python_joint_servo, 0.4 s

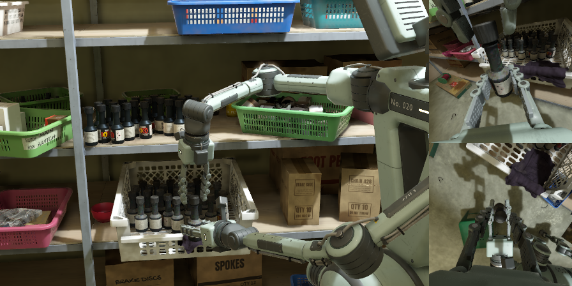R joints 81 70 -87 109 76 -92 -55, 495 -385 271, 1 -19 -98, -100 -7 0, 44. L joints 48 -9 -91 60 -133 -1 4, 498 -398 172, 26 -94 -24, -96 -27 0, 37. Torso joints 215. Camera 867 945 808, -30 -91 -27, -95 31 -2
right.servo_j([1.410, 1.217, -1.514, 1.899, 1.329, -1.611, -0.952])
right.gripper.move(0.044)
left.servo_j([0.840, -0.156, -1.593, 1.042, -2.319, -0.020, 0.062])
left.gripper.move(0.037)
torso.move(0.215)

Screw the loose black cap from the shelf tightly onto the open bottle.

right.servo_j([1.384, 1.306, -1.484, 1.918, 1.390, -1.477, -1.746])
left.servo_j([0.840, -0.156, -1.592, 1.043, -2.320, -0.019, 0.061])
left.gripper.move(0.034)
